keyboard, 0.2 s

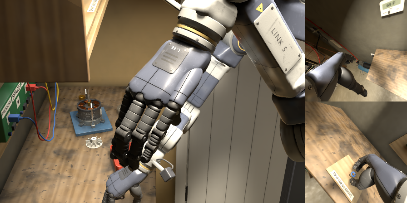R -76 775 813, 0 100 0, -95 0 -31, 29, tips 15 25 124, 23 69 125, 7 69 126, -10 40 66, -22 40 59. L -6 326 495, -8 100 6, 66 1 75, 96, tips 15 12 123, 21 -106 124, 4 -106 125, -13 -107 122, -28 -104 102. Base. Camera 1678, 0 48 88, 100 0 0

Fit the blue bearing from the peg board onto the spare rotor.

R> a1 f7 x1
